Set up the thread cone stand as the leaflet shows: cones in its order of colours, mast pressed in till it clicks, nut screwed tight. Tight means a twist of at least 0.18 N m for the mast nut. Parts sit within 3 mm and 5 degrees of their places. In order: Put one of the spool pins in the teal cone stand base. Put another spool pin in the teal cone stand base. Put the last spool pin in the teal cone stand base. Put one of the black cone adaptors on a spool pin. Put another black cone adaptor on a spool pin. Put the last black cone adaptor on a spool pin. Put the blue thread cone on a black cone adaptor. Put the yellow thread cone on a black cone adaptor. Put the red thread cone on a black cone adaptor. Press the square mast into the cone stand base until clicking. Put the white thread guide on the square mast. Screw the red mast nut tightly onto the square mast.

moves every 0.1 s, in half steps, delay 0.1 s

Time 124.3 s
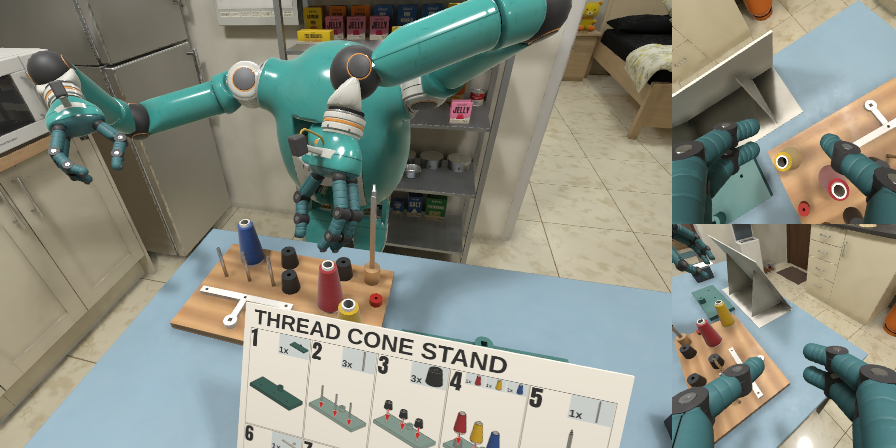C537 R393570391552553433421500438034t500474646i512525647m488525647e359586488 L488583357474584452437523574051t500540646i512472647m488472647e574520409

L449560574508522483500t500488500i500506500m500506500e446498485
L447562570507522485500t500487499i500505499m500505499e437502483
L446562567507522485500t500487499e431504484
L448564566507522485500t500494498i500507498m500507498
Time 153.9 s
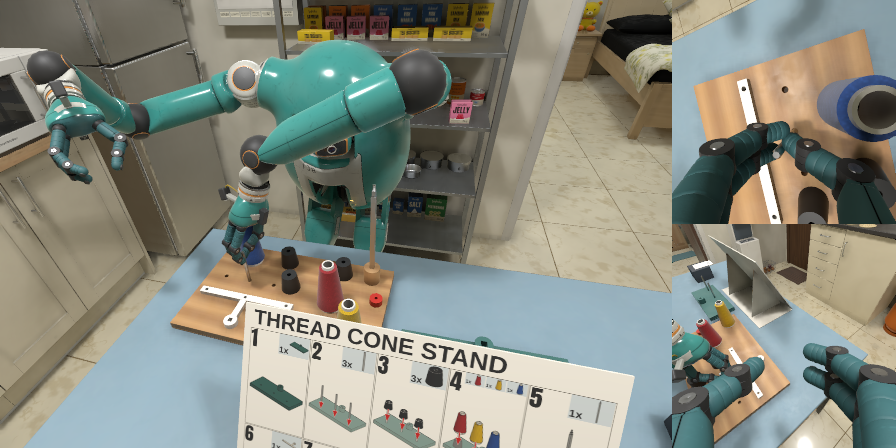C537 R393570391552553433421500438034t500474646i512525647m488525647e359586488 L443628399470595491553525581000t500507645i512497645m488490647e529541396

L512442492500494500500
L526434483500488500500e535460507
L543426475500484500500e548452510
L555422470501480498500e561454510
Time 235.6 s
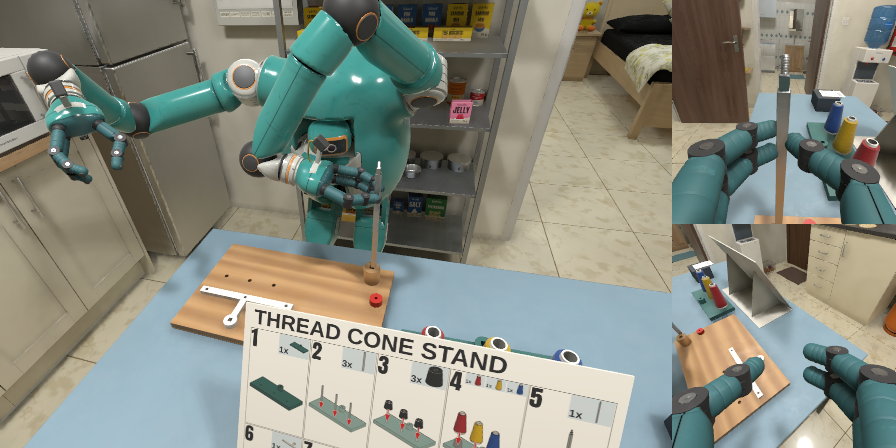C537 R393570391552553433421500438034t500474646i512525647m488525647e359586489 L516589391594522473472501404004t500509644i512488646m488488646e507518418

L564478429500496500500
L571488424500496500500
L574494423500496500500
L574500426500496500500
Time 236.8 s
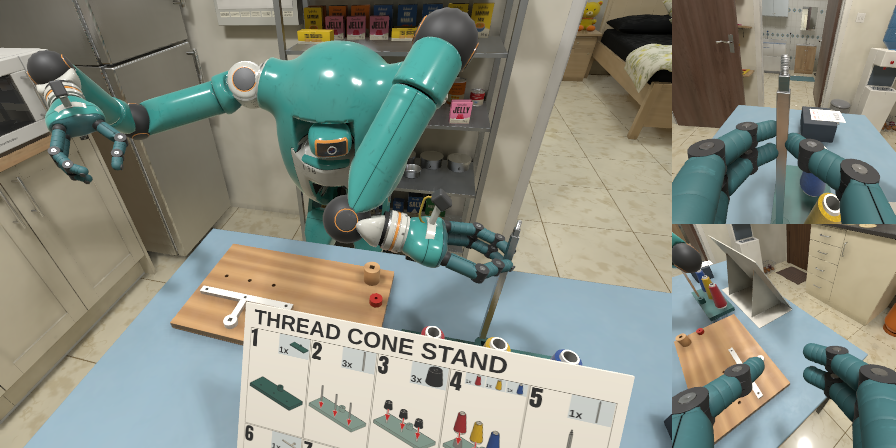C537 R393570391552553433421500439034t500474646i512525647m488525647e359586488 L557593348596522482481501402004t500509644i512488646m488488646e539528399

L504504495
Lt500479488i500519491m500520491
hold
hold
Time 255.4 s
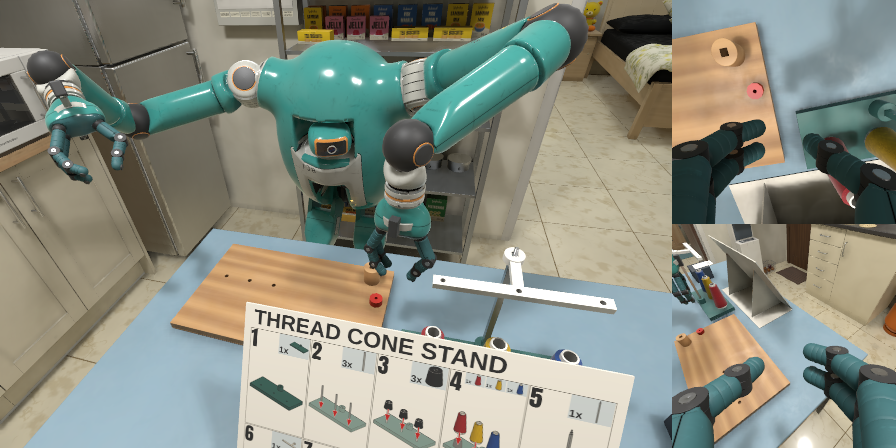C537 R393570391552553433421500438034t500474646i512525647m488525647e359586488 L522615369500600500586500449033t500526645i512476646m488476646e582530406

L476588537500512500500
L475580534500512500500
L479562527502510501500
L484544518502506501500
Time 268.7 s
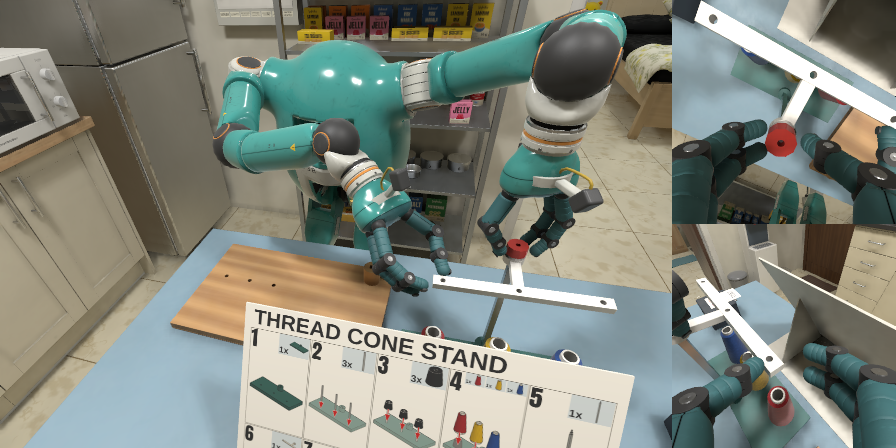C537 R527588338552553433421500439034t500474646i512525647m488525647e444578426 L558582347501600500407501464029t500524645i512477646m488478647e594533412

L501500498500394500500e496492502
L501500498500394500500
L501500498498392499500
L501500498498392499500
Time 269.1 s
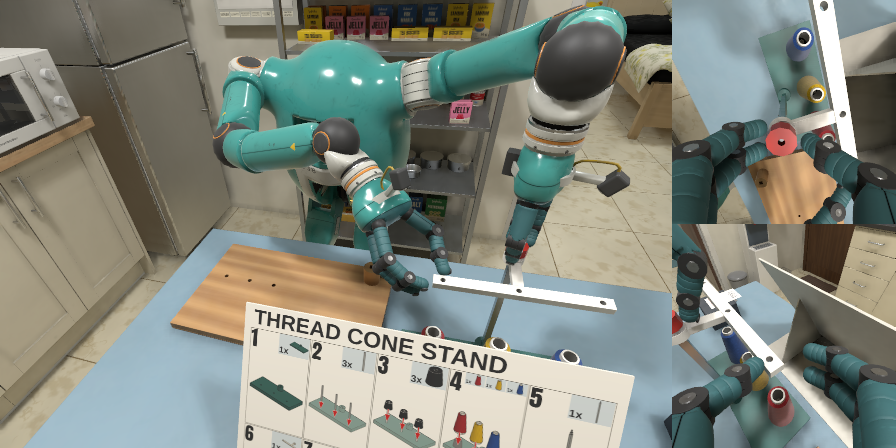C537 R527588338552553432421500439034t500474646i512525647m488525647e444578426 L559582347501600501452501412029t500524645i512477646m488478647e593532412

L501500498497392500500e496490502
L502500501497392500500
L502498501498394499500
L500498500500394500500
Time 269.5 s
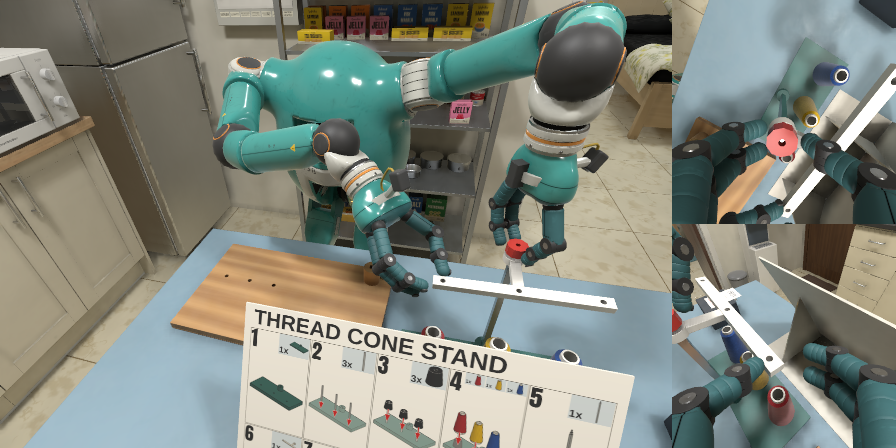C537 R527588338551553433421500439034t500474646i512525647m488525647e444578426 L559582347501600500539500408029t500524645i512477646m488478647e593530413

L500502500500392500500e496490505
L502500501498392499500
L502498501498394499500
L502500501497394500500
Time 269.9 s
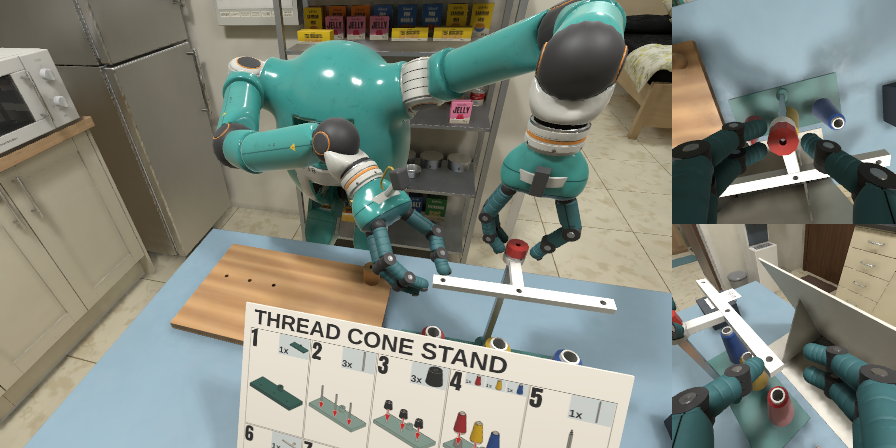C537 R527588338552553433421500439034t500474646i512525647m488525647e444578426 L559582347501600501594499465029t500524645i512477646m488478647e592528413

L500500500497392500500e496488505
L499500502500392500500t500496500i500503500m500504500
L499500502500392500500i500504500m500505500
L502500501498400499500t500496500i500504500
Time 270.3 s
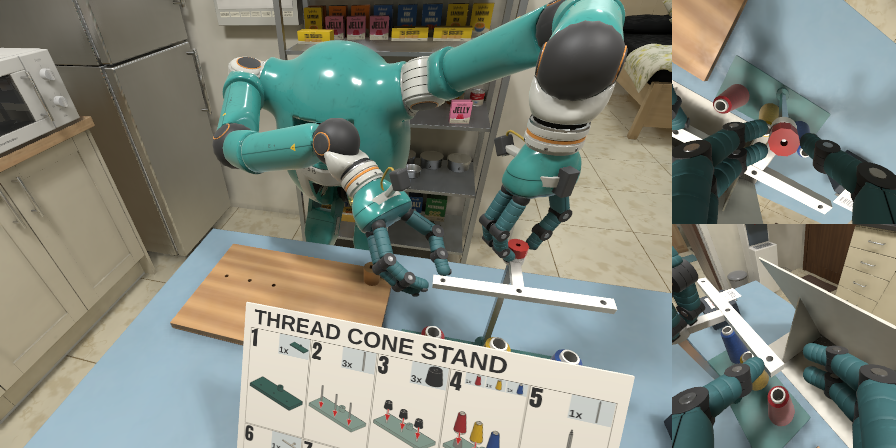C537 R527588338552553433421500439034t500474646i512525647m488525647e444578426 L559582347501600501590499544025t500522645i512479646m488480647e591526414

L500500500498438499500t500501500i500504500m500505500
L497500500499478502500i500504500m500505500
Li500504500m500505500
L500500500500500500500i500504500m500499500
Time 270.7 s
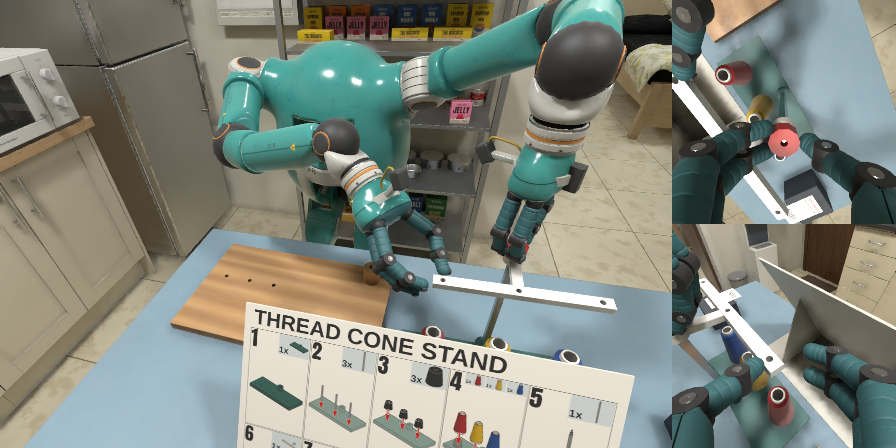C537 R527588338552553433421500439034t500474646i512525647m488525647e444578426 L559582347501600500574499567022t500522646i512483646m488484647e591526414

L502500501501508498500i500504500m500499500
L502500501501546498500t500498500i500501500m500502499
L500500500502586501500t500495499i500503499m500506499
L503500500502604501500t500494498i500504498m500507498e503504500
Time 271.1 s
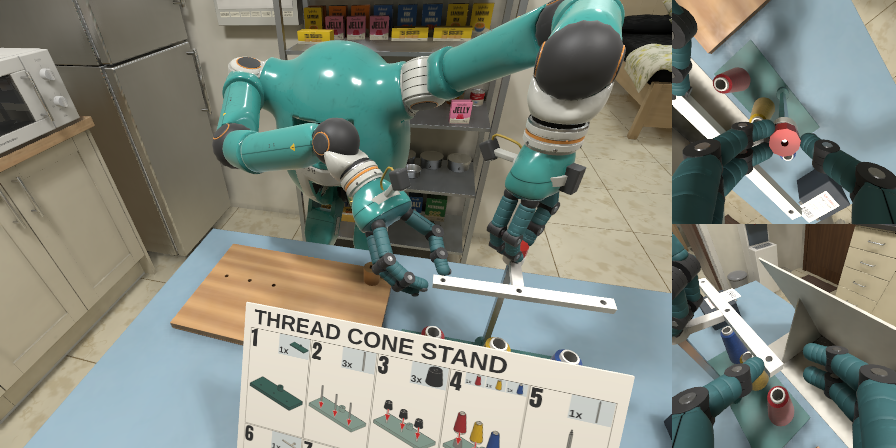C537 R527588338552553433421500439034t500474646i512525647m488525647e444578426 L559582347501600501588499548022t500523646i512484647m488484647e591526414

L503500500502606501500t500494498i500505498
L500500500501608498500
L501500498500608500500
L501500498502608501500
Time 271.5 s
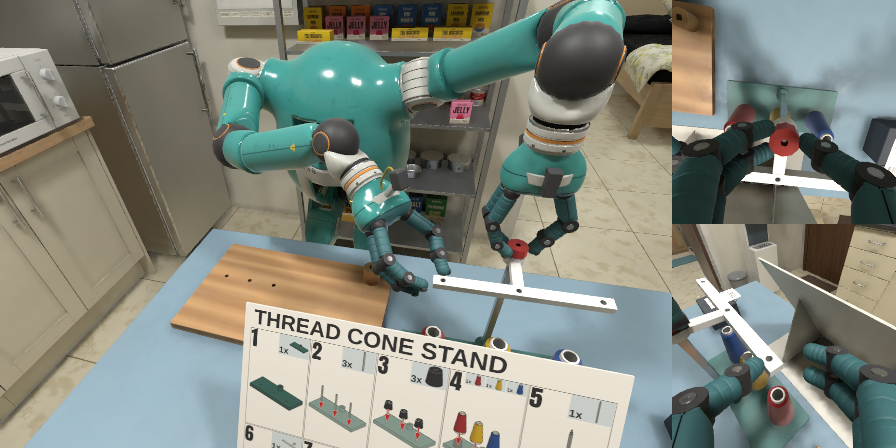C537 R527588338552553433421500439034t500474646i512525647m488525647e444578425 L559582347501600500592499461020t500521645i512484647m488484647e592529413

L501500498503608500500t500494498i500506498m500507498e500504497
L500500497501608498500t500493498i500507498
L498500499500608500500i500507497m500508497
L498502499502608501500
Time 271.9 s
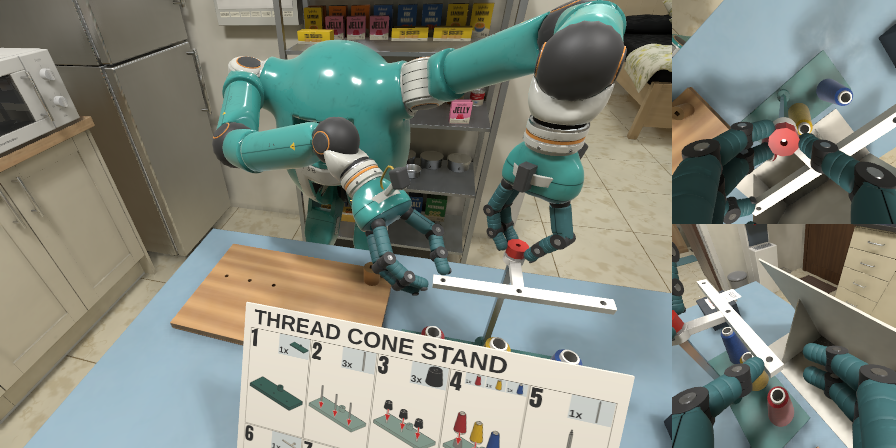C537 R527587338552553432421500439034t500474646i512525647m488525647e444578426 L559582347501600501544500410020t500521645i512484647m488484647e592530413

L500500497502608501500e501506498
L498500499500606500500t500494498i500506498m500507498
L498500499500608500500t500493498i500507498m500508498
L498500499502608501500e498502496
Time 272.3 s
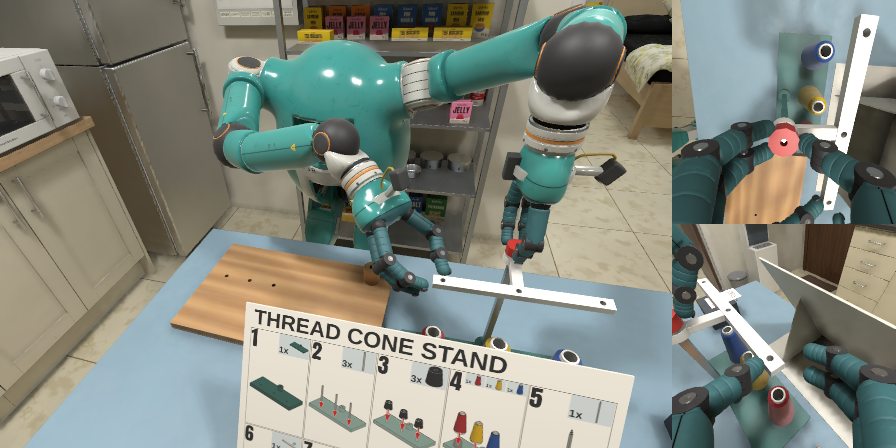C537 R527588338552553433421500439034t500474646i512525647m488525647e444578426 L559582347501600500456501410020t500521645i512484647m488484647e594532412

L498500499502608501500m500508497
L498500499500608500500
L498502499500608500500
L497500500502608501500
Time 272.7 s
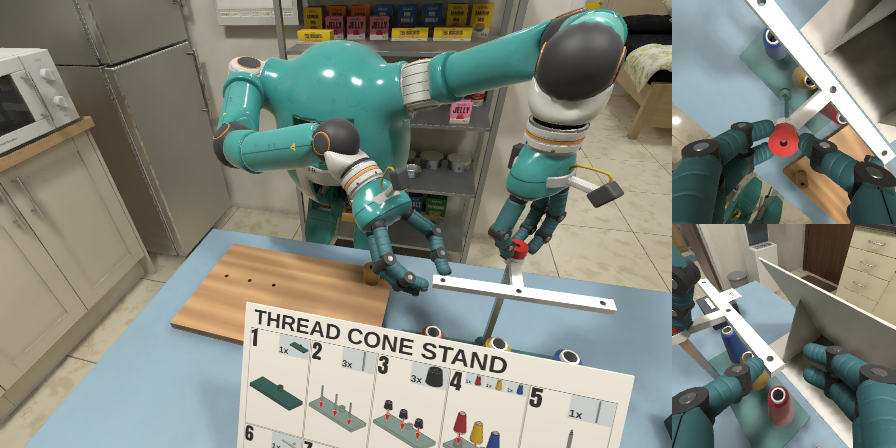C537 R527588338551553433421500439034t500474646i512525647m488525647e444578426 L559582347501600500408501460019t500520645i512484647m488484647e594533412

L497500500503608500500e498502499
L497502500503608500500
L497500500502608501500
L499500502502608501500
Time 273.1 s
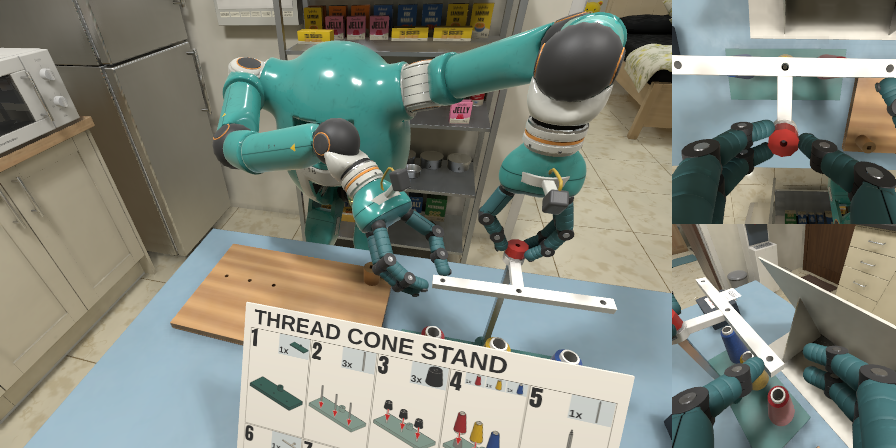C537 R527588338551553433421500439034t500474646i512525647m488525647e444579425 L559582347501600501408501539019t500520645i512484647m488484647e594534411

L499502502500608500500e503502500
L499500502502608501500
L499500502502608501500
L500502500502608501500
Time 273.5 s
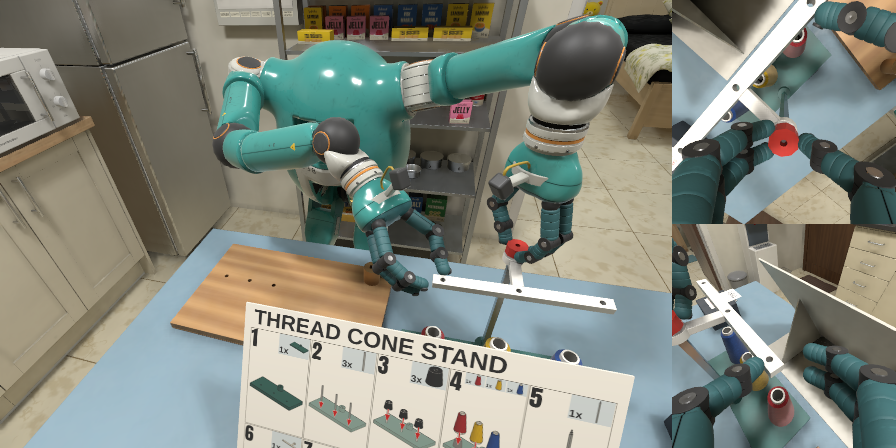C537 R527588338551553433421500439034t500474646i512525647m488525647e444578426 L559582347501600500474500597019t500520645i512484647m488484647e595535411

L499500502503602500500t500495498i500505498m500507498e500502500
L499500502501562498500t500498499i500502499m500502499
Lt500501500i500499500m500499500
Lt500502500i500498500m500498500
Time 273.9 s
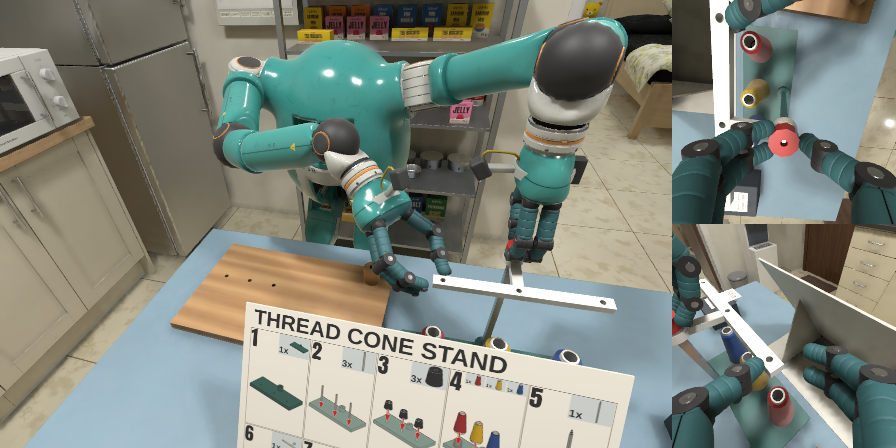C537 R527588338552553433421500439034t500474646i512525647m488525647e444578426 L559582347501600500522499598021t500521645i512483647m488484647e595536411

L500500500500490500500t500503500i500497500m500497500
L500500500500454500500t500504500i500497500m500497500
L500502500500414500500t500501500
L498500499497396500500t500499500i500496500m500496500
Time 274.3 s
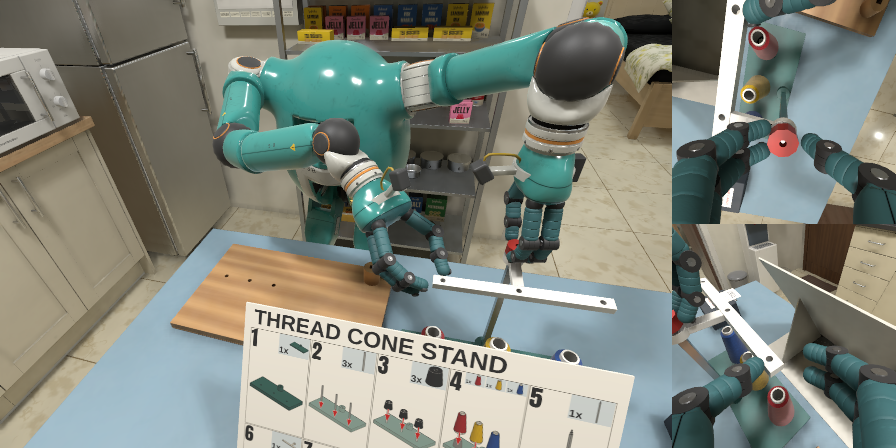C537 R527588338551553433421500439034t500474646i512525647m488525647e444578426 L559582347501600501499499600027t500525645i512480647m488480647e595536411

L498500499497392500500t500499500i500497500e498490503
L500500500498392499500
L500500500498392499500
L498498499497394500500
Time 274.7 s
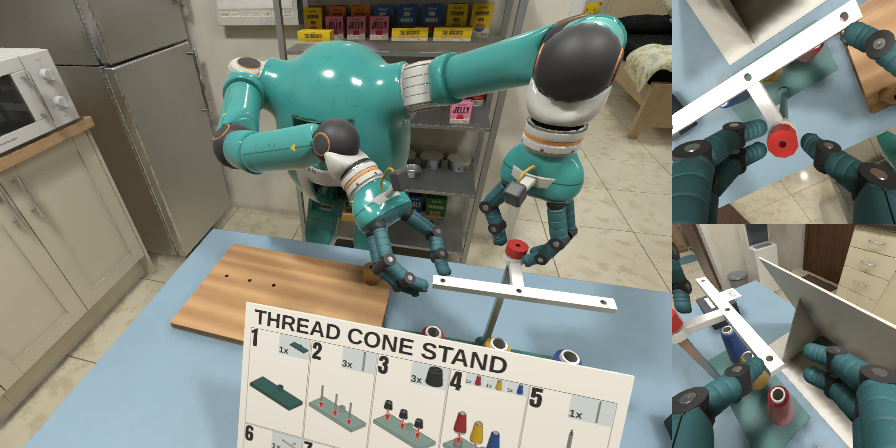C537 R527588338552553433421500439034t500474646i512525647m488525647e444578426 L559583347501600501420501560030t500524645i512477647m488477647e594534411

L500500500499394502500e497492500
L501500498500392500500
L498500499498392499500
L500500500498392499500
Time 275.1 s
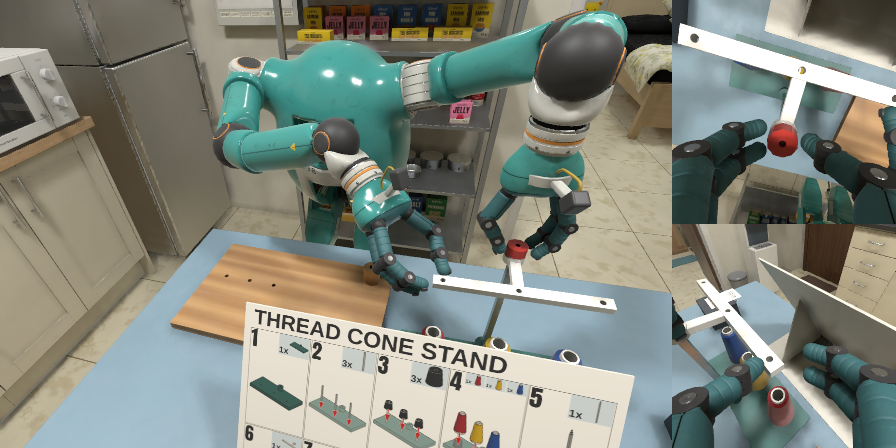C537 R527588338551553433421500439034t500474646i512525647m488525647e444578426 L558583347501600501401501484030t500524645i512477647m488477647e594533411

L503500500498394499500e499492504
L501500498498394499500
L498498499497392500500
L500500500497392500500
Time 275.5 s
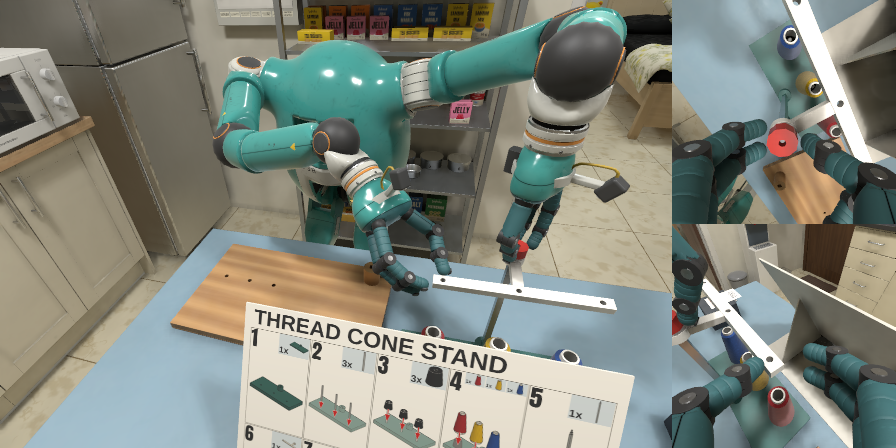C537 R527588338552553433421500439034t500474646i512525647m488525647e444578426 L559582347501600500443501418030t500524645i512477647m488477647e593532412

L503500500498394499500e498492503
L503500500500394500500
L500498500499392502500
L500500500498392499500e496492502
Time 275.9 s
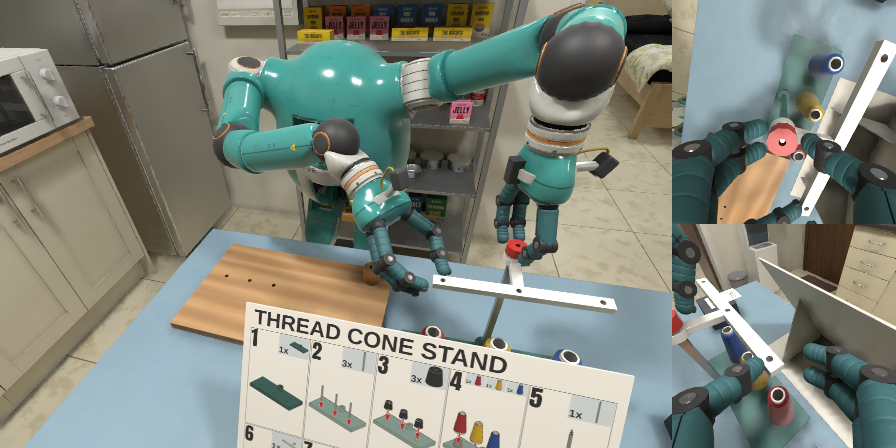C537 R527588338552553433421500439034t500474646i512525647m488525647e444578426 L559582347501600501510501401030t500524645i512477647m488477647e593531412

L500500500498392499500
L500500500498392499500
L502500501499394502500e498490503
L500500500497394500500
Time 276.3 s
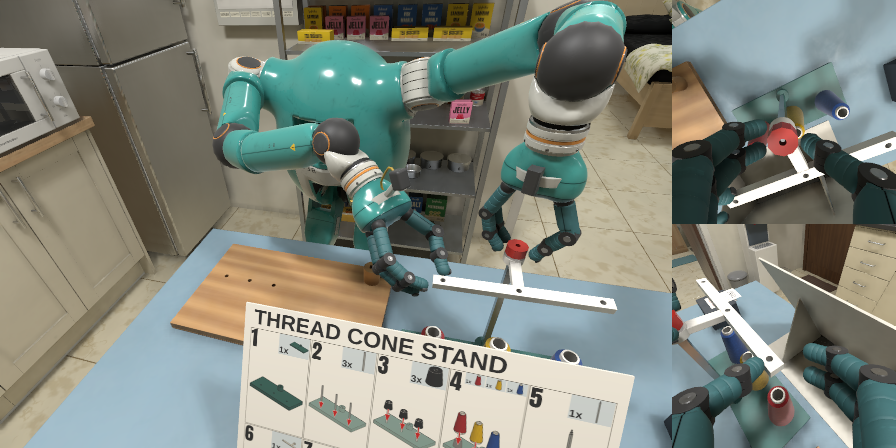C537 R527588338552553433421500439034t500474646i512525647m488525647e444578426 L559582347501600501585500447030t500524645i512477647m488477647e592529413

L499498502498392499500
L499500502500392500500
L502500501499394502500t500497501i500505500m500506500e496488505
L502500501498394499500t500496501
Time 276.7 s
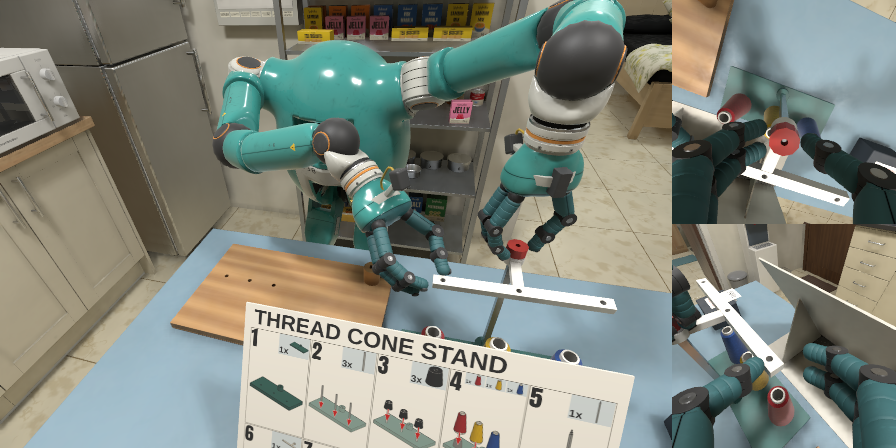C537 R527588338552553433421500439034t500474646i512525647m488525647e444578426 L559582347501600501599499515030t500524645i512477647m488477647e592528413

L499498502498400499500t500495500i500505500m500506499
L500500500500436500500t500494500i500506500m500506500
Lt500499500i500506500m500502500
L500500500t500497499i500501499m500502499
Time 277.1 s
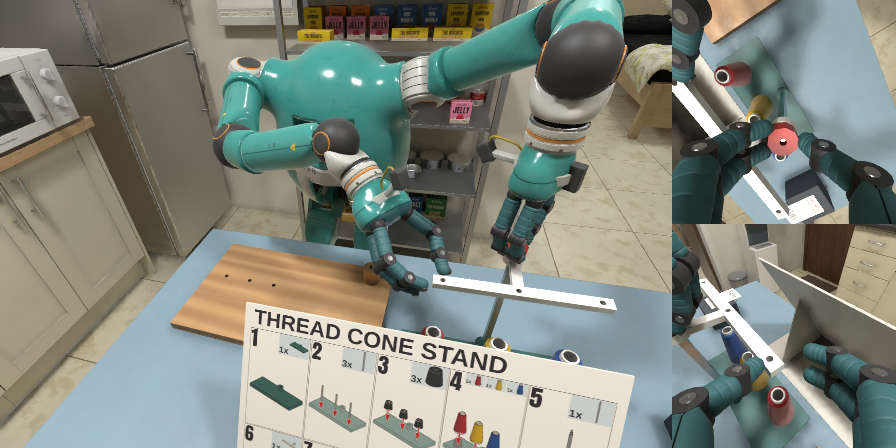C537 R527588338551553433421500439034t500474646i512525647m488525647e444578426 L559582347501600501574499567021t500521647i512483647m488482648e591526414

Lt500494497i500503498m500504498
L500502500500508500500t500490496i500505497m500506497
L500500500500544500500t500489496i500507497m500507497
L500500500500584500500i500507498
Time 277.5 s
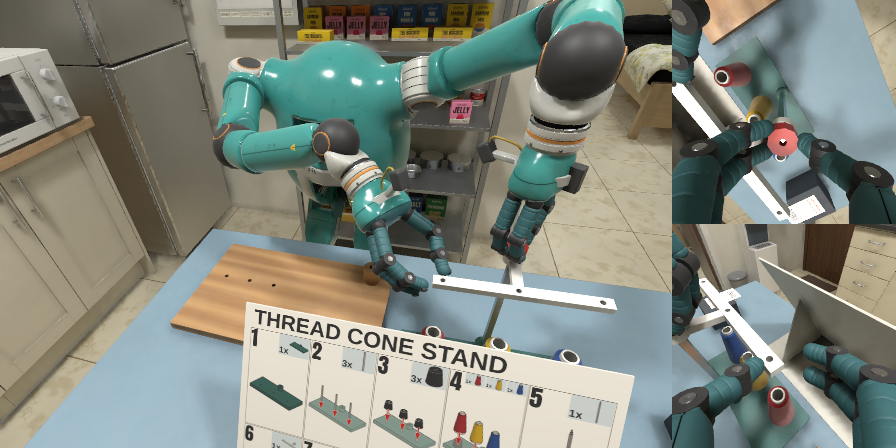C537 R527588338551553433421500439034t500474646i512525647m488525647e444578426 L559582347501600501583499556019t500520646i512483646m488483646e591526414

L498500499502604501500m500507498
L498500499502608501500e501504498
L498500499500608500500
L498500499500608500500
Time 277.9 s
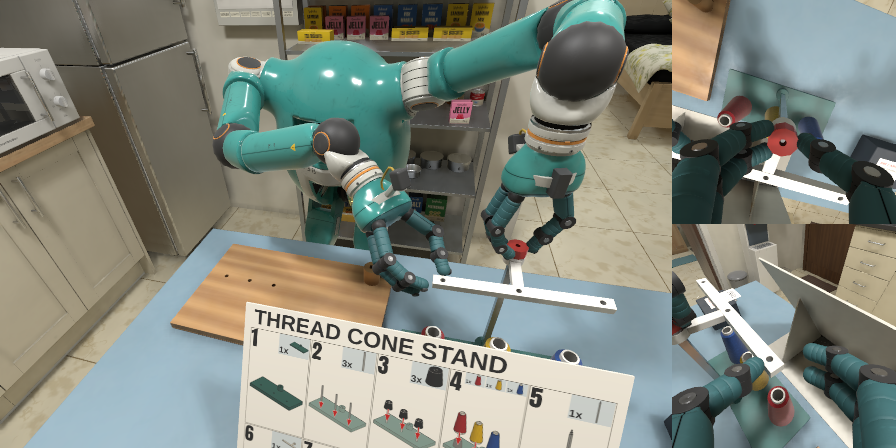C537 R527588338551553433421500439034t500474646i512525647m488525647e444578426 L559582347501600500598499480019t500520646i512483646m488483646e592528413

L498500499503608500500
L498500499503608500500
L498500499502608501500e501504498
L498500499502606501500
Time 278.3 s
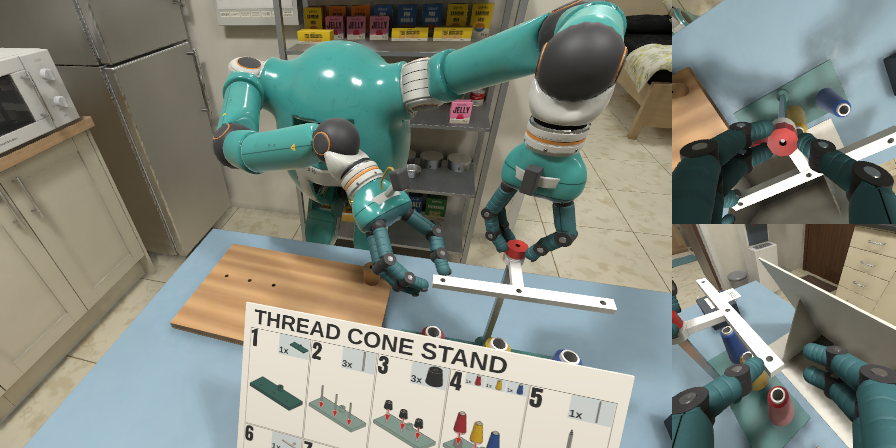C537 R527588338551553433421500439034t500474646i512525647m488525647e444578426 L559582347501600501561500421019t500519646i512483646m488483646e592530413

L498500499500608500500
L497500500500608500500
L499500502502608501500
L500500500503608500500e500502500
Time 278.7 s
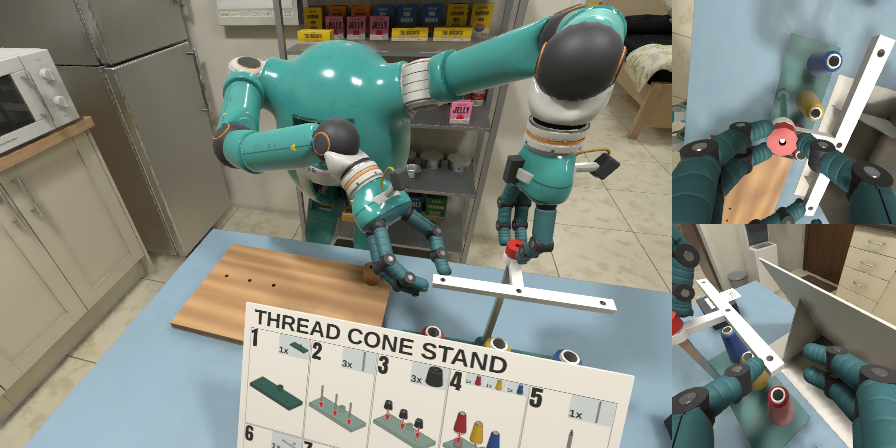C537 R527588338551553433421500439034t500474646i512525647m488525647e444578426 L559582347501600501475501403019t500519645i512483647m488483647e593532412

L500500500501608498500
L499500502500606500500
L499500502502606501500
L500500500502608501500
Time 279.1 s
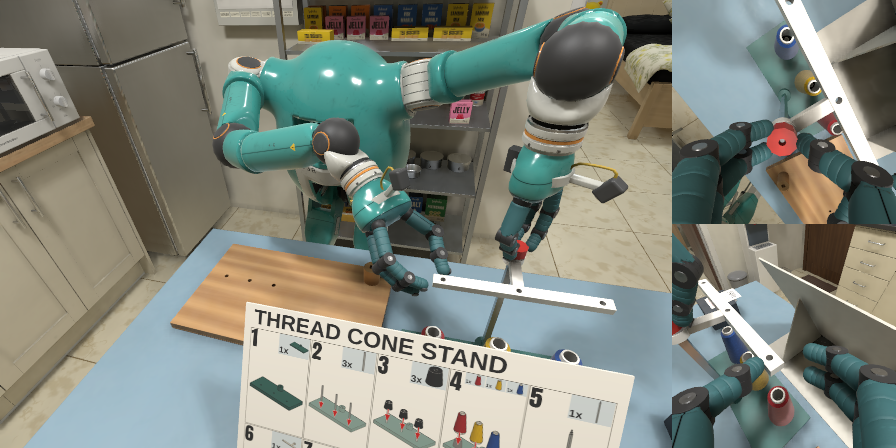C537 R527588338552553433421500439034t500474646i512525647m488525647e444578426 L559582347501600500413501450019t500519645i512483647m488483647e594533412

L500500500503608500500e500502500
L499500502503608500500
L500500500502608501500
L500500500502608501500
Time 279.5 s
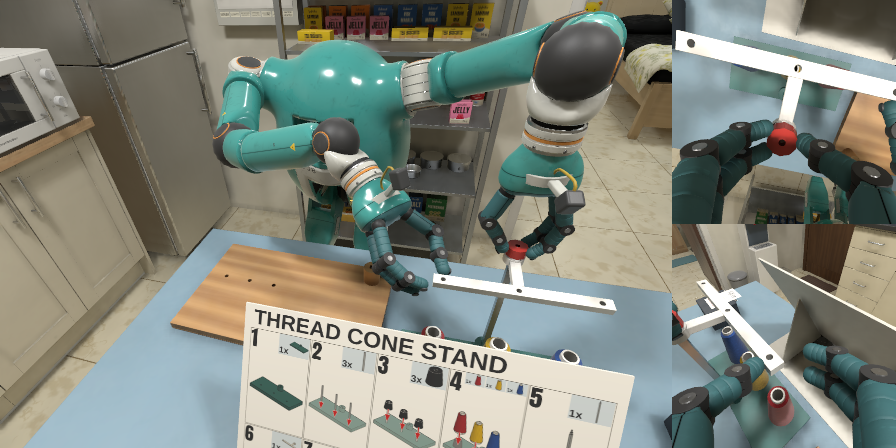C537 R527588338552553433421500439034t500474646i512525647m488525647e444578426 L559582347501600501404501529019t500519645i512483647m488483647e594534411

L500500500500608500500e503502502
L500500500500608500500
L500500500502606501500
L500502500502606501500
